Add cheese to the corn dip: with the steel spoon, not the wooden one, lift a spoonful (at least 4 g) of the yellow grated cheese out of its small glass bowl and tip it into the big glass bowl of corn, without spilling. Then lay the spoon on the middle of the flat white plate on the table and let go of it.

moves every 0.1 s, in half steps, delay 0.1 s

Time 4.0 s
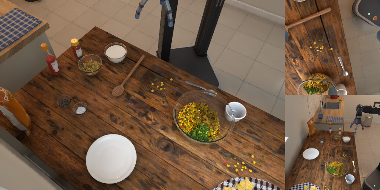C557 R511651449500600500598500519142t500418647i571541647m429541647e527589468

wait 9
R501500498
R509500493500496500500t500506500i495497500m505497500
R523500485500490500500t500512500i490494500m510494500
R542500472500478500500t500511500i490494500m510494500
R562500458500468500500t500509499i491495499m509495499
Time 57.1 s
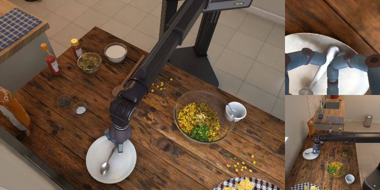C557 R473723334487599490592508461007t500481633i507505632m493504632e493662363

Rt500490500i517509501m483510501
Rt500495500
Ri507504501m495503500
Ri506503501
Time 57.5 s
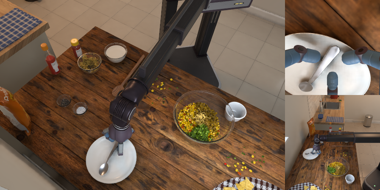C557 R473723334487599490592508461039t500471633i522513631m476514633e493662363

Ri506503502
hold
hold
hold
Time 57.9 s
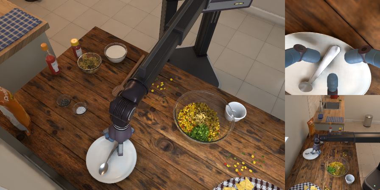C557 R473723334488599490592508461041t500471633i525514631m475515633e493662362

Ri504502503
hold
Ri504502503
Ri504502502
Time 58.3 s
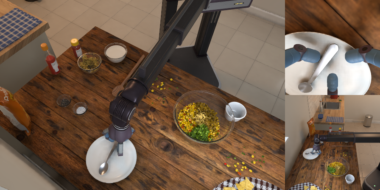C557 R473723334488599490592508461042t500471633i525515633m475515633e493662362

R502490501e503490502
R502474501e503474502
R502454501e503458502
R500438500i501500500e505444503
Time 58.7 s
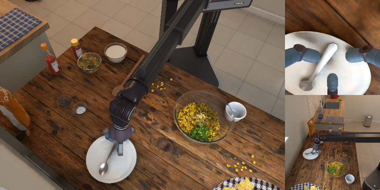C557 R473721334488599490592508461044t500471633i528516634m475515633e493659363

R500424500i497498499e504440505
R500426500e503438502
R500426500e503438502
R500426500e502438501
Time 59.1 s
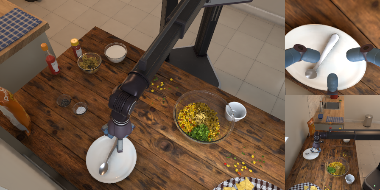C557 R473711334487599489592508461043t500471633i526515633m475515633e494649363

R500426500e502438501
R500426500e502438501
R500426500e502438501
R500432500e498438499
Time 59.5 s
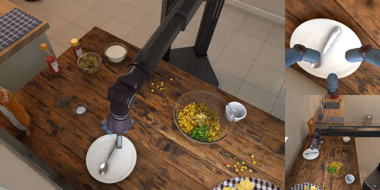C557 R473701334487599489592508461042t500471633i526515633m475515633e494639363

R500446500e497444498
R500464500e497464498
hold
hold
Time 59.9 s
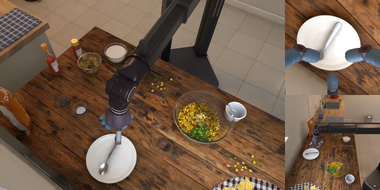C557 R473693334487599490592508461042t500471633i526515633m475515633e493632363

hold
hold
hold
hold
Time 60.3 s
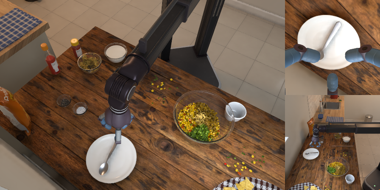C557 R473693334487599490592508461042t500471633i526515633m475515633e493632363

hold
hold
hold
hold
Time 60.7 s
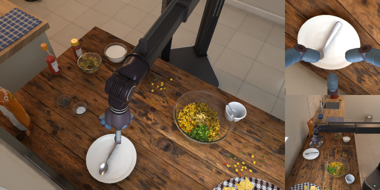C557 R473693334487599490592508461042t500471633i526515633m475515633e493632363

done
